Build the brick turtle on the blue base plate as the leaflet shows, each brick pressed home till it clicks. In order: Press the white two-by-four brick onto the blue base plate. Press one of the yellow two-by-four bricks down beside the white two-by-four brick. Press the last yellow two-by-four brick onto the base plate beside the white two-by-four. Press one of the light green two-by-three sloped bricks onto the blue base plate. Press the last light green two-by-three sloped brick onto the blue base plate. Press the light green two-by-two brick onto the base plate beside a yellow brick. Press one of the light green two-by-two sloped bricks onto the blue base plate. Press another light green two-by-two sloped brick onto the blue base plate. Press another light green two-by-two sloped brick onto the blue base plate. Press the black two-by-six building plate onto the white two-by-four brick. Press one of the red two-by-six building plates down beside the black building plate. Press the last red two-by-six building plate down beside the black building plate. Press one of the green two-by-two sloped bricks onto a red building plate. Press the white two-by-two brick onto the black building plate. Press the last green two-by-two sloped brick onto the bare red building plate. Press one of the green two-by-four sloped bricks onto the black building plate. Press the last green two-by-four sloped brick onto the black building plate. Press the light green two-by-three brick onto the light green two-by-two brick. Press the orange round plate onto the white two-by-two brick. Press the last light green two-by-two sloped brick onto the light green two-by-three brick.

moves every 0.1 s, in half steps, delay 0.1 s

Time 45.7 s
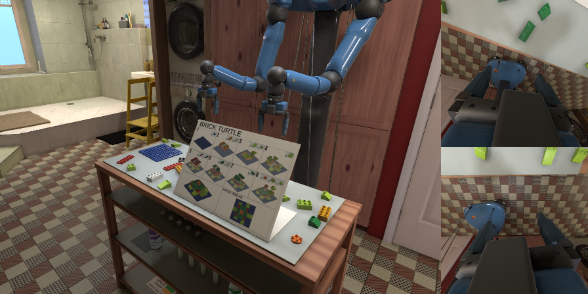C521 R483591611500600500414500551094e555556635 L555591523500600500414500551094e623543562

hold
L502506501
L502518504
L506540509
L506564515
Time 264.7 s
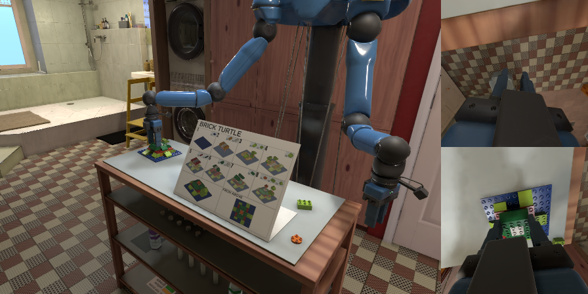C521 R417623570501600500431500572056e495559585 L613626415499600500586501551029e627574493

R502506501
R502516501
R502530501501500498500
R504544502
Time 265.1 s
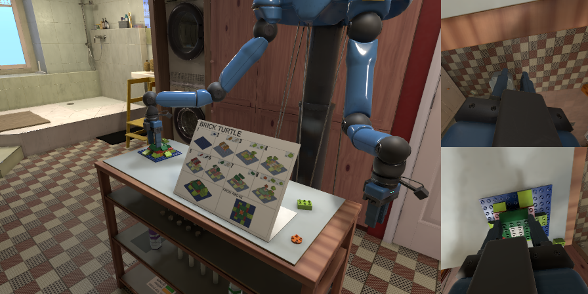C521 R417624570500600500431500572056e495559585 L613626415499600500586501551029e627574494

R504556502
R505554503
hold
hold
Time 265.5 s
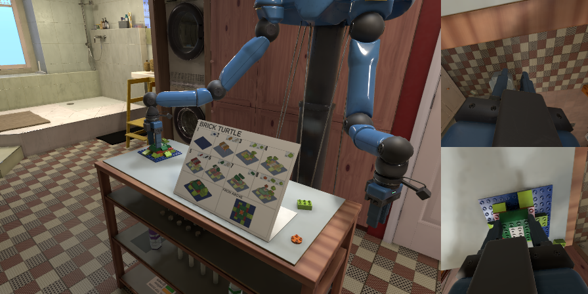C521 R417624570500600500431500572057e493557584 L614626415498600500586501551029e627574494

hold
R504528502
R502506501501500498511
R503500499
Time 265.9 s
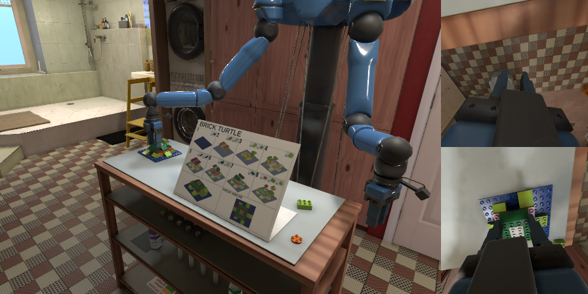C521 R417624570500600500431500572057e494558584 L613626415499600500586501551029e627574494

hold
hold
hold
hold
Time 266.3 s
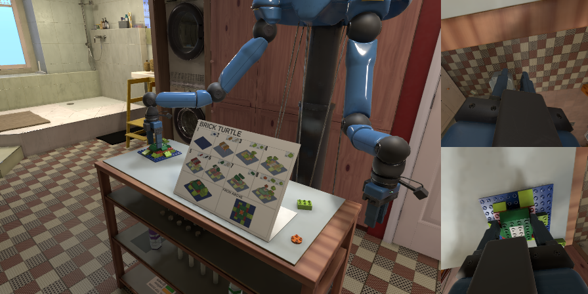C521 R418624570501600501431500572068e495559584 L613626415499600500586501551029e627574493

R497500501
R498494499
R504484495
R523478485
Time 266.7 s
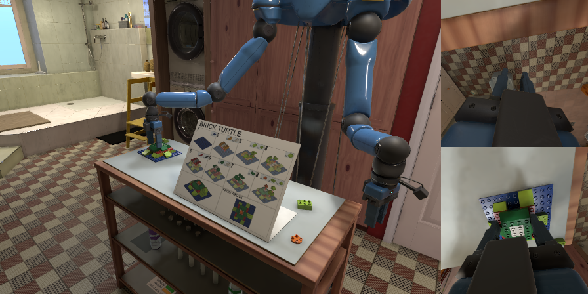C521 R417623570501600501431500572068e495559584 L612626415499600500586501551029e627574493

R544476470500500500463
R569486454
R588496438
R601504429
